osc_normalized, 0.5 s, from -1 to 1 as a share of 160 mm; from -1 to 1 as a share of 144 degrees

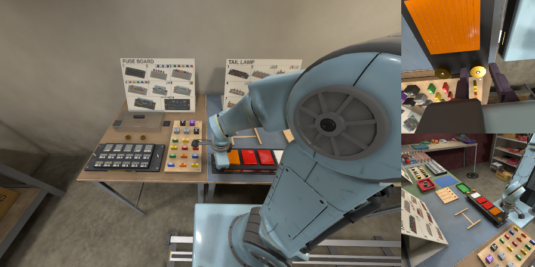R 319 122 73, -1 1 -100, -99 -12 1, 35. Base. Camera 18 186 575, 66 1 -76, 2 -100 0

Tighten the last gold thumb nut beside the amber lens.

[-0.063, 0.076, 0.000, 0.000, 0.000, 0.408, 0.02, 0.000, 0.000, 0.000]
